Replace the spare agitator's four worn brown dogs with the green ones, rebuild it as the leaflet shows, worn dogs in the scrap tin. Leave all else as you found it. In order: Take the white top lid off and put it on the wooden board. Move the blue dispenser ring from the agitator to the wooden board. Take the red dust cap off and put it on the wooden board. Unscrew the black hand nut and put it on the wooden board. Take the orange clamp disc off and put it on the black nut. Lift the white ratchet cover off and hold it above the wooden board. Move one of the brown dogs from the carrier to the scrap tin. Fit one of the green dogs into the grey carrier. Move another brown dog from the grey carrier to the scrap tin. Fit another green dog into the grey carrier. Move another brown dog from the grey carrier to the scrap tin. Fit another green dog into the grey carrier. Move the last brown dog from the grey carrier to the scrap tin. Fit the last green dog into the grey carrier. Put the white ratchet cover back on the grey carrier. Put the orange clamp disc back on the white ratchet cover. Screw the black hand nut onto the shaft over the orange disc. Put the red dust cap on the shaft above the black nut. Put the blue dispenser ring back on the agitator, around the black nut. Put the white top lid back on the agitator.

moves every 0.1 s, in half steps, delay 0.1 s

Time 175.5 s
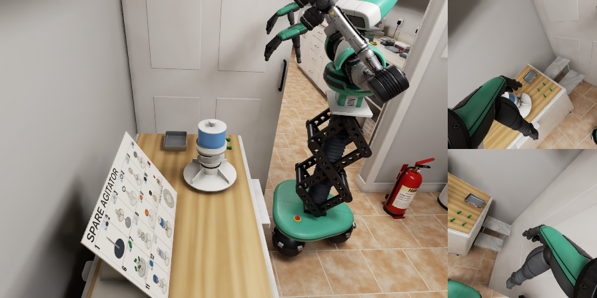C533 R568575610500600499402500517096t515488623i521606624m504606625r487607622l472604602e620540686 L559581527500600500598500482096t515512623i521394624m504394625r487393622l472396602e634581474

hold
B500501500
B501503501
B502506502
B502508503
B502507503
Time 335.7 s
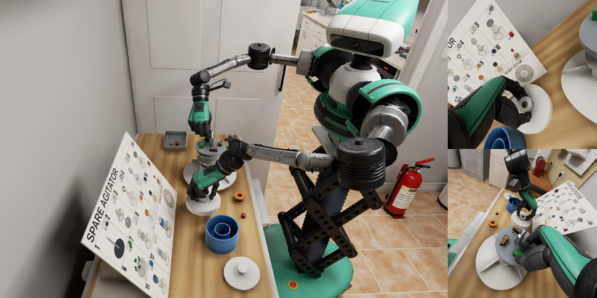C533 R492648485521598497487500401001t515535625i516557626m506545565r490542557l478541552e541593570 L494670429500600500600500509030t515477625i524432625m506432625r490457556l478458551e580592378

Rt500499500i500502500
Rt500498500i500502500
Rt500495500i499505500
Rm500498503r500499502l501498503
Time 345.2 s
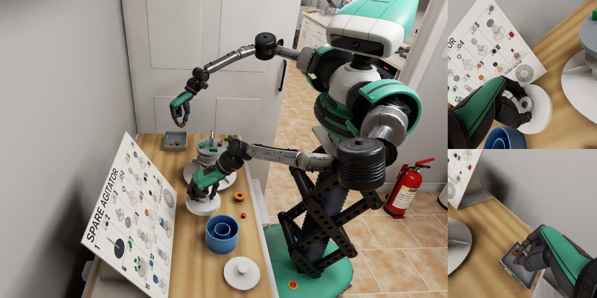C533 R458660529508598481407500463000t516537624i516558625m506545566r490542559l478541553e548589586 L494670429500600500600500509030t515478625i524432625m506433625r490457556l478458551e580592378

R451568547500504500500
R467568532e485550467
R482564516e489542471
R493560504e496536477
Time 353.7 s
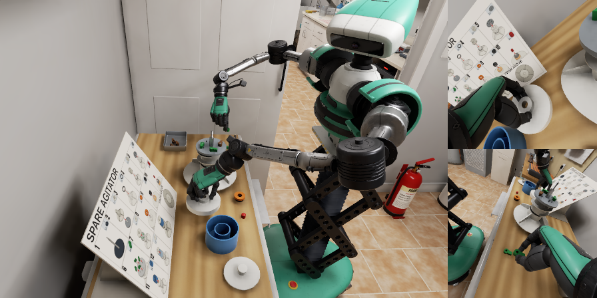C533 R509660533520598496483500401000t515537624i516558625m507545565r490542558l478541553e565595606 L494670429500600500600500509030t515478625i524432625m506433625r490457556l478458551e580592378

R480414419500498500500
R479418417
R476424412
R472440410e448470435
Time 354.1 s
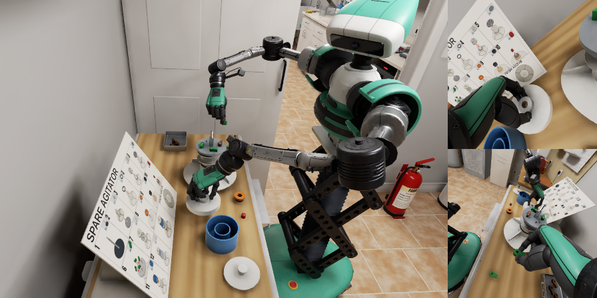C533 R505644516521598497484500401000t515537624i516558625m507544565r489542558l478541552e555589596 L494670429500600500600500509030t515478625i524432625m506433625r490457556l478458551e580592378

R469462410
R464482412
R462498412500498500500
R463508419
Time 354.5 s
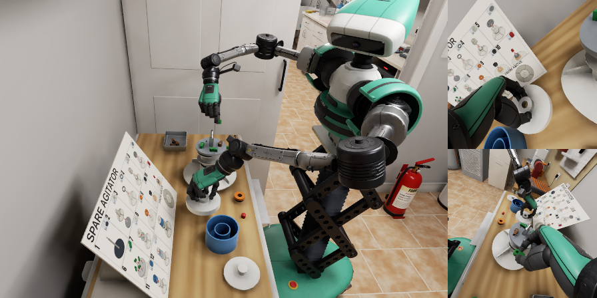C533 R498637498521598497484500401000t515537624i516558625m507544565r489542558l478541552e545587581 L494670429500600500600500509030t515478625i524432625m506433625r490457556l478458551e580592378

R469516433
R480526457
R491532478
R497528494e495504490
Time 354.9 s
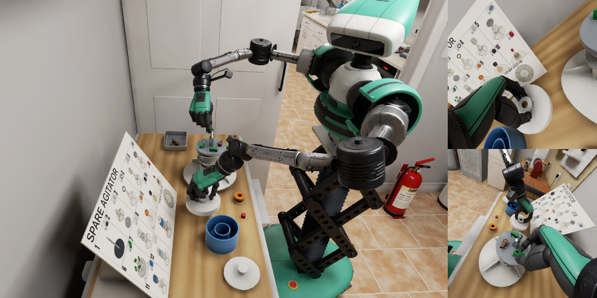C533 R492640486521598497485500401000t515537624i516558625m507544565r489542558l478541552e541590571 L494670429500600500600500509030t515478625i524432625m506433625r490457556l478458551e580592378

R500516500e499500499 L501498501
hold
hold
hold
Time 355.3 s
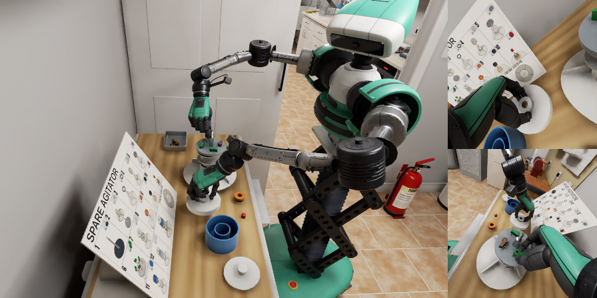C533 R492644485521598497485500401000t515537624i516558625m507544565r489542558l478541552e541590570 L494670429500600500600500509030t515478625i524432625m506433625r490457556l478458551e580592378

hold
hold
R501500501
R501502501500498500500
R501506501
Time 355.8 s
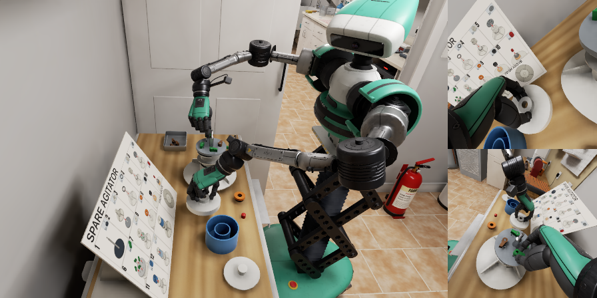C533 R492644486521598497485500401000t515537624i516558625m507544565r489542558l478541552e541590571 L494670429500600500600500509030t515478625i524432625m506433625r490457556l478458551e580592378

R501508501
R501508501
R501508501
R500506500
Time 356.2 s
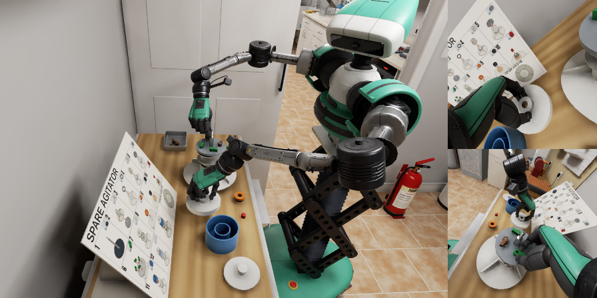C533 R492645486521598497486500401000t515537624i516558625m507544565r489542558l478541552e541591571 L494670429500600500600500509030t515478625i524432625m506433625r490457556l478458551e580592378

hold
hold
hold
R500506500
R500512500
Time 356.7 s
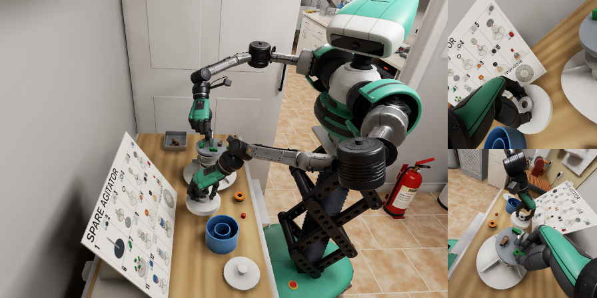C533 R492646486521598497486500401000t515537624i516558625m507544565r489542558l478541552e541591570 L494670429500600500600500509030t515478625i524432625m506433625r490457556l478458551e580592378

R501512501
hold
hold
hold
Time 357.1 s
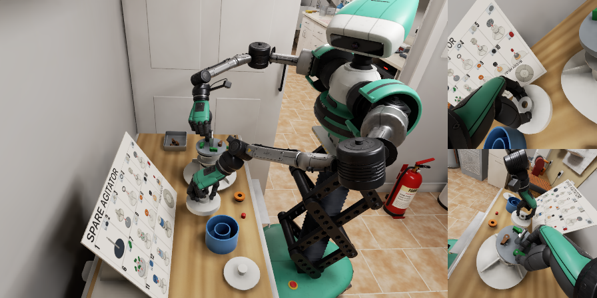C533 R492648486521598497486500401000t515537624i516558625m507544565r489542558l478541552e541592571 L494670429500600500600500509030t515478625i524432625m506433625r490457556l478458551e580592378

Rt500504499i501496499
Rt501500500i500499500
R500498500t500499500i500501500
Rt500498500i500502500
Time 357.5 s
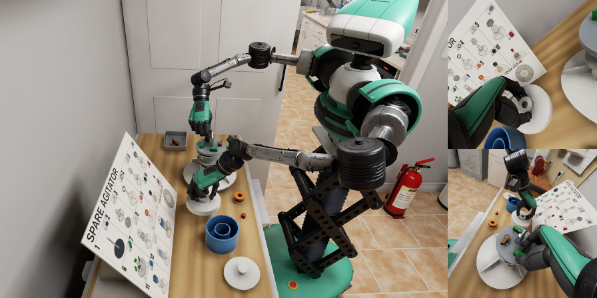C533 R492648486521598497486500401001t515536625i516559626m507544565r489542558l478541552e541592571 L494670429500600500600500509030t515478625i524432625m506433625r490457556l478458551e580592378

Rt500498500i500502500
Rt500497500i499503500
Rt500496500i499503500m500500501r500500501l500500501
Rm500499505r500498503l500500502
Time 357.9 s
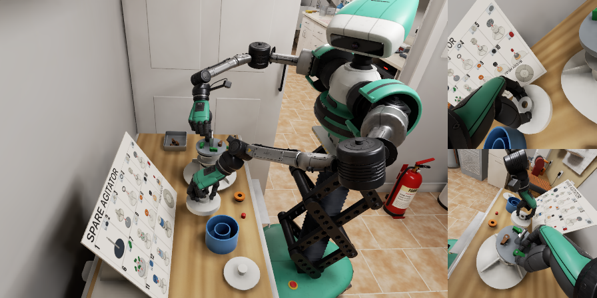C533 R492647486521598497486500401005t515533625i516561626m507544565r489542558l478541552e541592571 L494670429500600500600500509030t515478625i524432625m506433625r490457556l478458551e580592378

Rr500499503l501498505
Rm500501504
Rm500501503r500500502l500500503
Rm500500502r500500502l500500502
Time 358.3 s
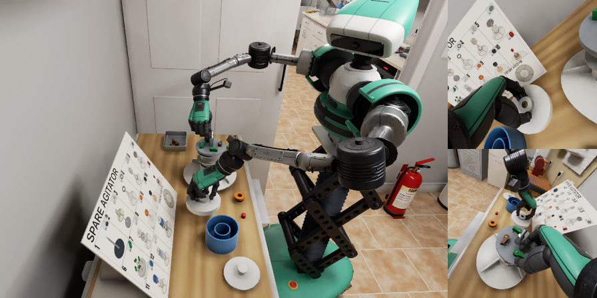C533 R492647486521598497486500401008t515531625i515563626m507544570r490541561l479540557e541592571 L494670429500600500600500509030t515478625i524432625m506433625r490457556l478458551e580592378

Rm499500502
Rm499500502r500500502
R500498500r500500502l501500501
Rm500500502
Rr500500502l501499501
hold
Rr500499501 Lt502482496m500505499
R500496500r500499501
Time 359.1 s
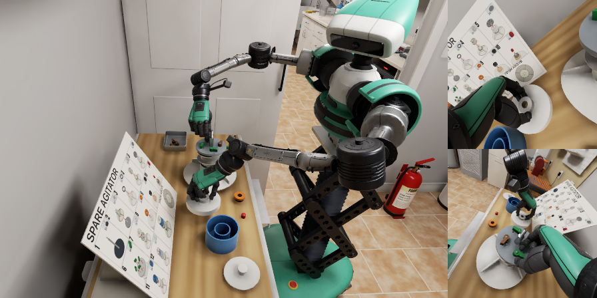C533 R492647486521598497486500401008t515531625i515563626m506544574r490541565l479539560e541592570 L494670429500600500600500509030t515478625i524432625m506433625r490457556l478458551e580592378

R503482500
R503468500500502500500
R504468501500510500500
R509478503500522500500
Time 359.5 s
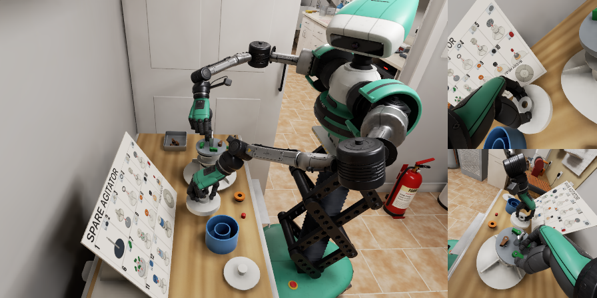C533 R492643486521598497484500401008t515531625i515563626m506544574r490540566l479539560e541590572 L494670429500600500600500509030t515477625i524432625m506432625r490457556l478458551e580592378

R510486504500532500500e514470532
R511490505500536500500e517466535
R513492504501538501500e517468532
R514496502500538500500e517472529
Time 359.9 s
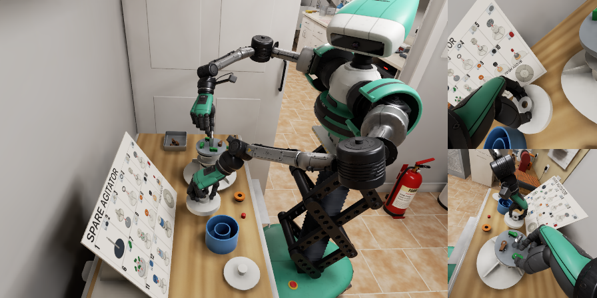C533 R494641486520598492463500407008t515531625i515563626m506544574r490540566l479539560e544584578 L494670429500600500600500509030t515477625i524432625m506432625r490457556l478458551e580592378

R513492501500538500500
R513494501500538500500
R514498500500540500500
R513498498500540500500
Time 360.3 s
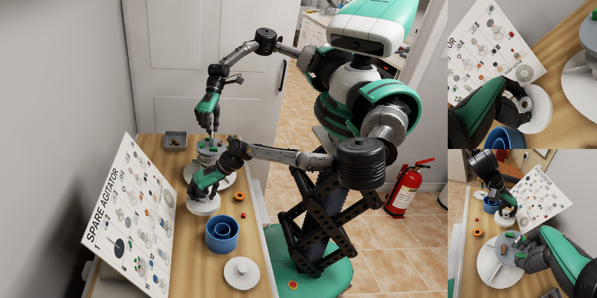C533 R497640486517598488440500420008t515531625i515563626m506544574r490540566l479539560e547577582 L494670429500600500600500509030t515477625i524432625m506432625r490457556l478458551e580592378

R514500497500540500500
R514500497500538500500
R514500497500538500500e509452484
R513498495501540499500e506456479
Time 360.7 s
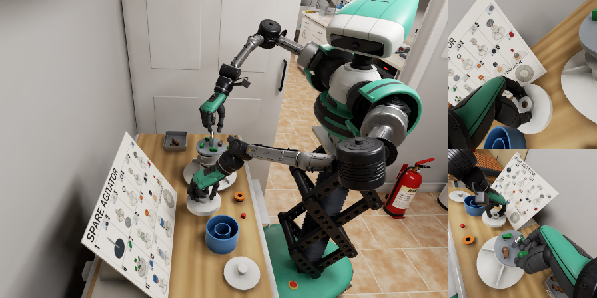C533 R500640485512598483419500441008t515531625i515563626m506544574r490540566l479539560e550569581 L494670429500600500600500509030t515477625i524432625m506432625r490457556l478458551e580592378

R514498494501540499500
R514502491500540500500
R511502491501540501500
R511502491501540501500
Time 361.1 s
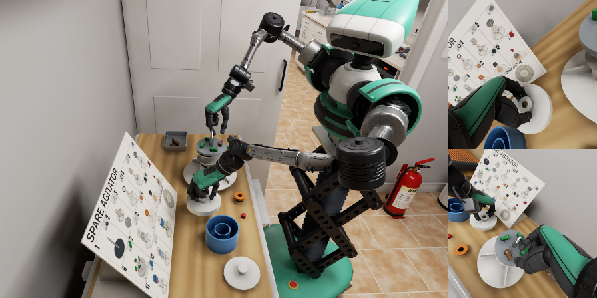C533 R502640484508598480407500462008t515531625i515563626m506544574r490540566l479539560e550563577 L494670429500600500600500509030t515477625i524432625m506432625r490457556l478458551e580592378

R510502490500540500500
R510502490500540500500e492488465
R511504488500540500500e492486459
R510504490501538501500
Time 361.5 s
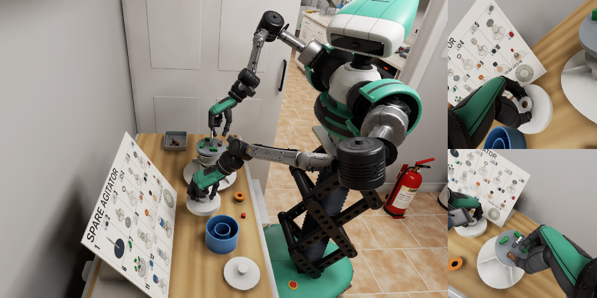C533 R503640482502598479401500489008t515531625i515563626m506544574r490540566l479539560e548561570 L494670429500600500600500509030t515477625i524432625m506432625r490457556l478458551e580592378

R510506490500538500500
R508504491500536500500
R505502494500524500500
hold
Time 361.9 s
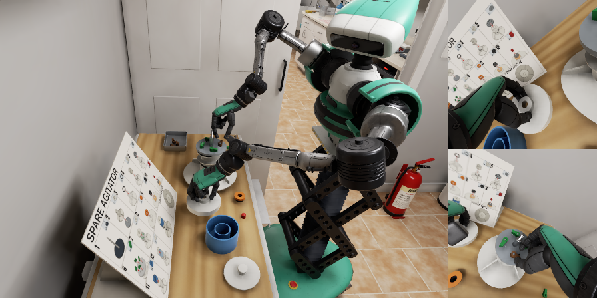C533 R505641480497598479401500515008t515531625i515563626m506544574r490540566l479539560e546561563 L494670429500600500600500509030t515477625i524432625m506432625r490457556l478458551e580592378

hold
R501500501500500500500
hold
hold
R499512499
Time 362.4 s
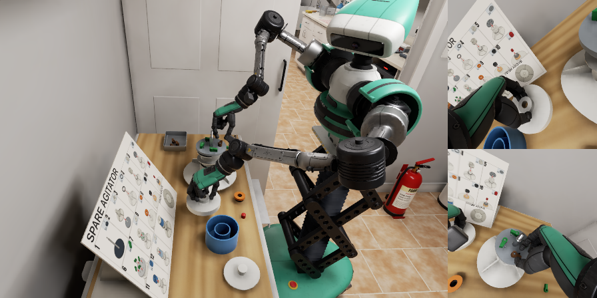C533 R505642480496598479401500517008t515531625i515563626m506544574r490540566l479539560e546561563 L494670429500600500600500509030t515477625i524432625m506432625r490457556l478458551e580592378

R496524499
R494530500
R497526500e495506490
R500516500
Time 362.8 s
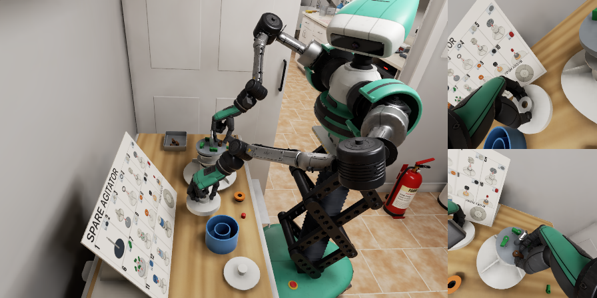C533 R504647480497598479401500517008t515531625i515563626m506544574r490540566l479539560e545563561 L494670429500600500600500509030t515477625i524432625m506432625r490457556l478458551e580592378

hold
hold
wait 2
Rt500506500i501494500
hold
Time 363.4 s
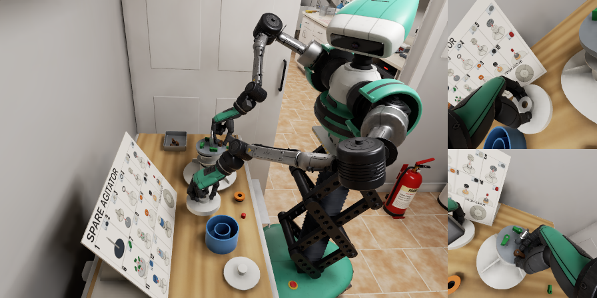C533 R504647480496598479401500517007t515531625i515562626m506544574r490540566l479539560e545563561 L494670429500600500600500509030t515477625i524432625m506432625r490457556l478458551e580592378

Rt500506500i501494500
Ri500495500
R500494500t500505498i501495498
R499490501500498500500t500509496i501491496m500499497r500500498l500500498
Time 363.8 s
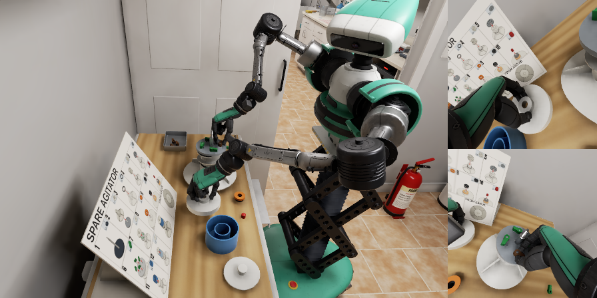C533 R504647480496598479401500517001t515535625i516558626m506544574r490540566l479539560e545563561 L494670429500600500600500509030t515477625i524432625m506432625r490457556l478458551e580592378

R499490504500492500500t501511496i502490496m500500497r500500497l501500497
R498494511500486500500t501506498i501494498m500500497
R494498519500476500500t501505499i501496499m500500497r500500497l501500497
R488498522500468500500m500500497r500500497 Lt501483496m500506497
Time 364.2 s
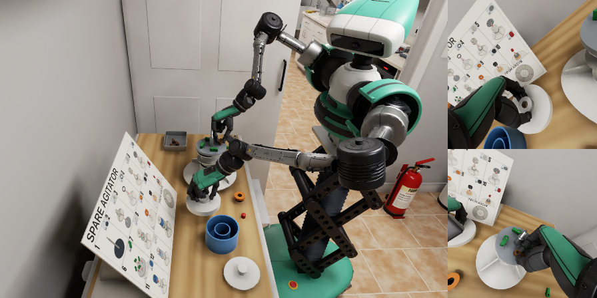C533 R504646481498598479400500507000t515536624i516557625m506544571r490540563l479539557e546563565 L494670429500600500600500509030t515477625i524432625m506432625r490457556l478458551e580592378

R481498523500464500500m500500497l500501498
R478498521500462500500m500500497r500501498e513504542
R475500518499460499500i501495498l500501499
R474500514499460499500l500501499e505518532
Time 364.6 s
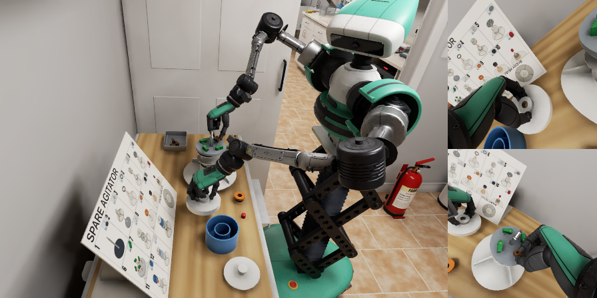C533 R500646486504598480402500481000t515536624i516557625m506544567r490540560l479540555e548564574 L494670429500600500600500509030t515478625i524432625m506433625r490457556l478458551e580592378

R472500509500464500500i500495499r500501499e500530530
R473498505500468500500t501507498i500494498
R480500501500474500500t501505499i500495499
R484498499499482501500
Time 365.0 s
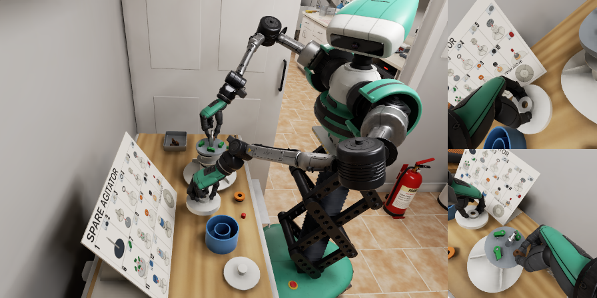C533 R495646487509598481409501459000t515536624i516557625m506544567r490541559l478541554e548568578 L494670429500600500600500509030t515478625i524432625m506433625r490457556l478458551e580592378

R493496499499490501500t501506498
R497490500t501506498
R501482499
R503474500t501505499
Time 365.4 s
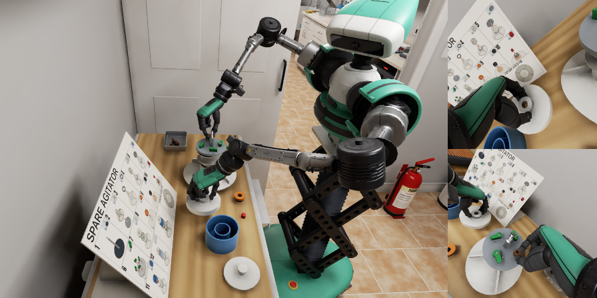C533 R494644487509598481411500455000t515536624i516558626m506544567r490541559l478541554e548569578 L494670429500600500600500509030t515478625i524432625m506433625r490457556l478458551e580592378

R503464500
R501460501
R500470500
hold
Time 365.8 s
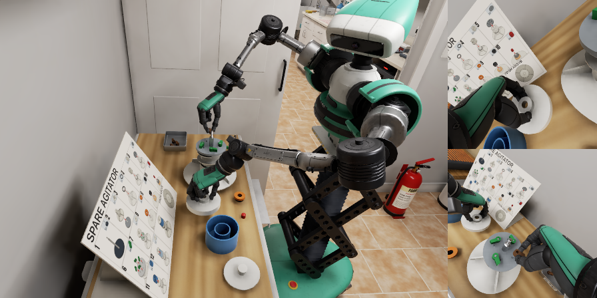C533 R494637487509598481411500455000t515536625i516558626m506544567r490541559l478541554e550567579 L494670429500600500600500509030t515478625i524432625m506433625r490457556l478458551e580592378

hold
hold
R485498522500502500500t501504498e506498511
R469496548t501504499i501496499m500500501r500500501e511504524
R452496575500504500500l500500501e515512536
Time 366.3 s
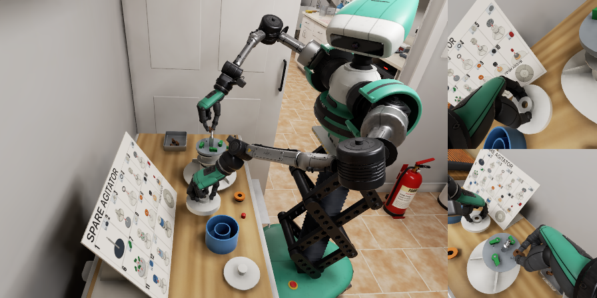C533 R492637489509598481410500456000t516536624i516557626m506544567r490541559l478541554e551567582 L494670429500600500600500509030t515478625i524432625m506433625r490457556l478458551e580592378

R443502587
R439512591500504500500t500504499
R439526588500504500500
R440544581500504500500
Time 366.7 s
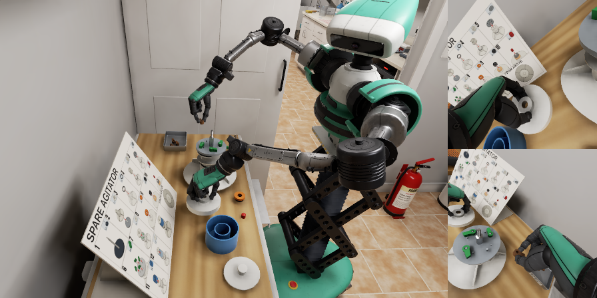C533 R481639506509598481409500458000t516536624i516558626m506544568r490541560l478541555e553573589 L494670429500600500600500509030t515478625i524432625m506433625r490457556l478458551e580592378

R443556576500504500500e496536510
R444564574500506500500i501495498
R446562573t501506499i501493498
R446564573500504500500t501507498m500500499r500500499l501500499
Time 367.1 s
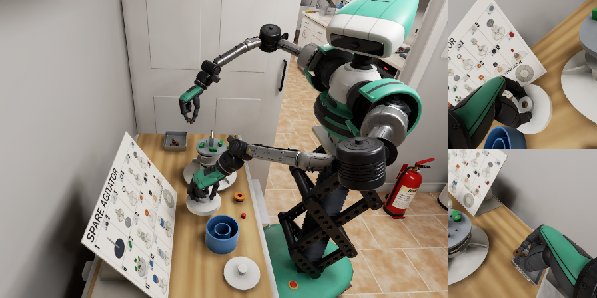C533 R469650522509598481408501461000t515536624i516557626m506544568r490541560l478541555e552581591 L494670429500600500600500509030t515478625i524432625m506433625r490457556l478458551e580592378

R444562574500504503500t501508498i501492498r500501498 Lm500505499
R447566571500504503500i501492497m500500498l500500498
R450566565499504501500r500501498
R463568548500504500500m500501498l500501499
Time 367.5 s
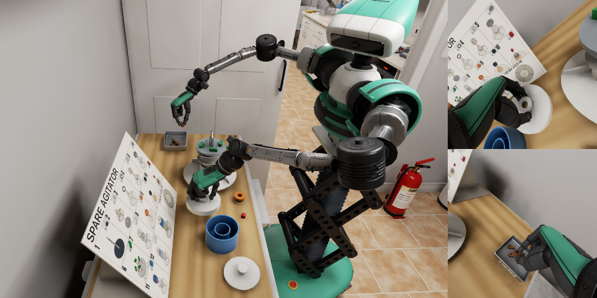C533 R459663537508598481407500463000t515536625i516557626m506544566r490542559l478541553e549593589 L494670429500600500600500509030t515477625i524432625m506432625r490457556l478458551e580592378

R477566530e488542478
R489564512e494534480
R497560503e492532482
R501552499
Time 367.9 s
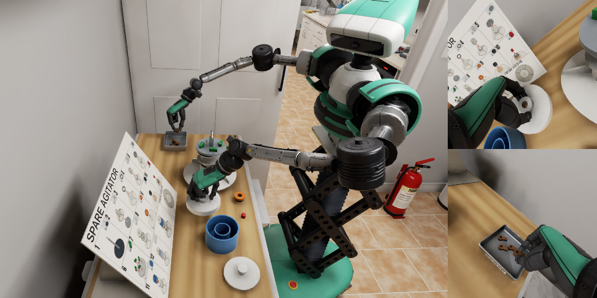C533 R454677542508598481407501464000t515536625i516557625m506545565r490542558l478541553e547601584 L494670429500600500600500509030t515477625i524432625m506432625r490457556l478458551e580592378

R500540500
R500522500
hold
hold
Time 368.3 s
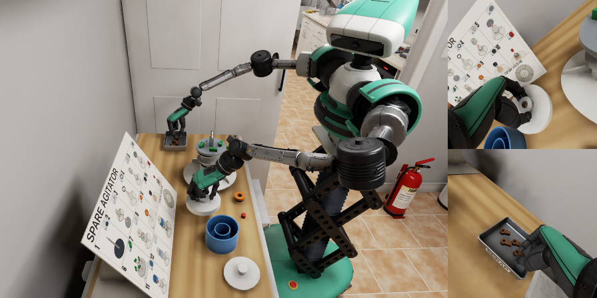C533 R454684542508598481407500465000t515536625i516557625m506545565r490542558l478541553e547605583 L494670429500600500600500509030t515477625i524432625m506432625r490457556l478458551e580592378

hold
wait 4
R500498500t501504499i500496499
Rt501500500i500499500
Rt500499500i500501500
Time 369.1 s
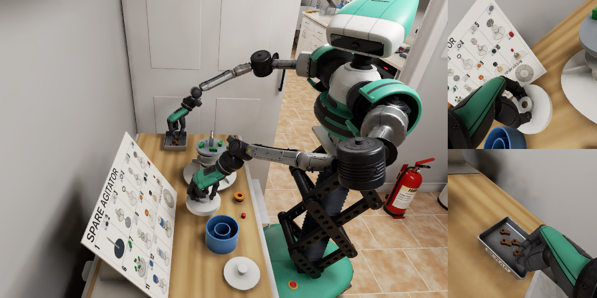C533 R454683542508598481406500465001t516536625i516557626m506545565r490542558l478541553e547605583 L494670429500600500600500509030t515477625i524432625m506432625r490457556l478458551e580592378

R501498499t500498500i500501500
Rt500498500i500502500
Rt500497500i500503500
Rt500496500i500505500m500500502r500499502l500499502
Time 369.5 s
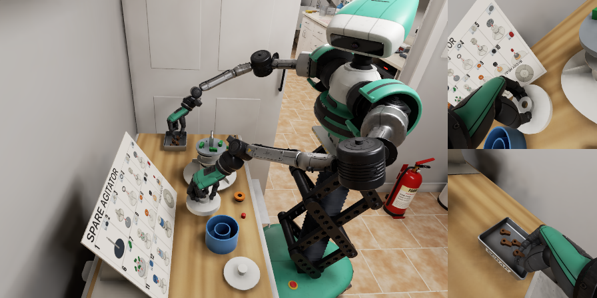C533 R454683542508598481406500465004t516533625i516559626m506545565r490542558l478541553e547604583 L494670429500600500600500509030t515477625i524432625m506432625r490457556l478458551e580592378

Ri499504500m500499506r500499505l500498504
Rm500499506r500499504l500499503
Rt499500500m500501504r500500504l501499504
Rm500500502l501499503
